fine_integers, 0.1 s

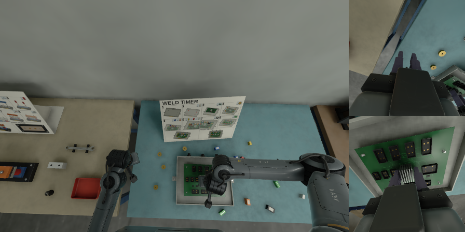R 173 -161 896, 0 0 -100, 0 -100 0, 37. L 249 220 935, 0 0 -100, 38 -93 0, 22. Base. Camera 216 2 1714, 36 1 -93, 3 -100 0
17273,-16142,89613,-31406,-12,-31,3749,24932,21994,93452,30805,6045,-4,2231,0,0,0

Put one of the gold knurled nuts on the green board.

17272,-16143,90513,-31401,-11,-34,3749,24933,21995,93460,30805,6045,-4,2231,-6,10,-1
